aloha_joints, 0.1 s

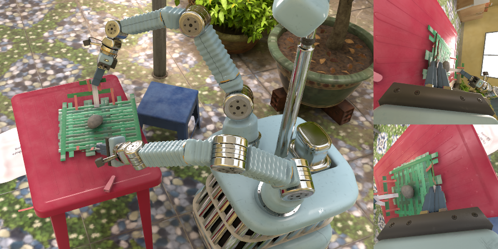R joints 28 17 -14 85 25 53 140, 531 -516 595, 52 22 -83, -19 -91 -36, 5. L joints -13 45 18 93 53 13 152, 602 -171 584, 36 -78 -50, -12 -57 81, 5. Torso joints 166. Camera 800 1007 1832, -29 -66 -69, -93 38 3
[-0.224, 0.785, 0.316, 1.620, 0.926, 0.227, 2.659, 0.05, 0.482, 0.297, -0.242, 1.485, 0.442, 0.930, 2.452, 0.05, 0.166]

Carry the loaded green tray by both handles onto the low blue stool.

[-0.290, 0.742, 0.240, 1.598, 0.908, 0.280, 2.733, 0.00, 0.464, 0.277, -0.250, 1.451, 0.418, 0.973, 2.492, 0.01, 0.166]
